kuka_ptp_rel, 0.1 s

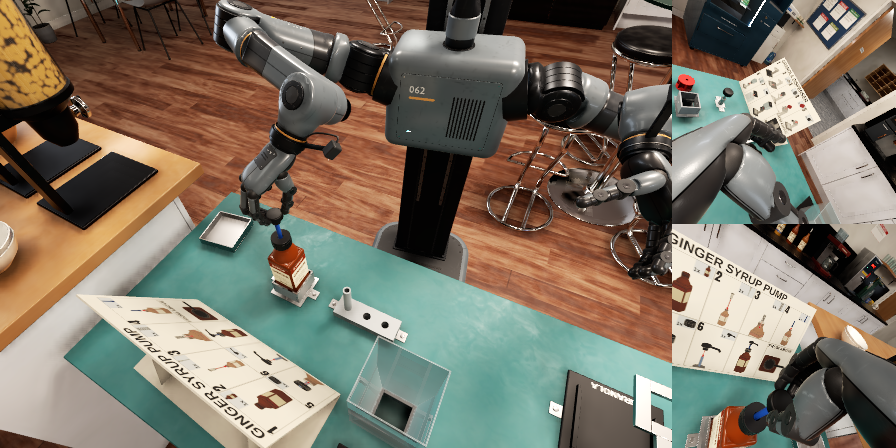R joints 108 92 -94 135 75 -91 105, 513 -260 1040, 0 -1 -100, 75 -66 1, 24, tips 17 26 123, 25 66 124, 6 67 124, -13 42 57. L joints -12 69 45 137 -115 69 -54, 480 274 1128, 75 -61 -26, -53 -78 32, 96, tips 17 13 122, 29 -106 124, 6 -107 125, -18 -107 121. Torso joints 560. Base. Camera 886 31 1523, -60 -26 -76, -33 94 -6

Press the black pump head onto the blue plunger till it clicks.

R: PTP_REL {A1 -0.23, A2 -0.15, A3 -0.11, A4 -0.09, A5 -0.25, A6 0.17, A7 0.10}
R: GRIP(9.5)
L: PTP_REL {A1 0.06, A2 0.10, A3 -0.13, A4 -0.07, A5 -0.04, A6 -0.04, A7 0.06}
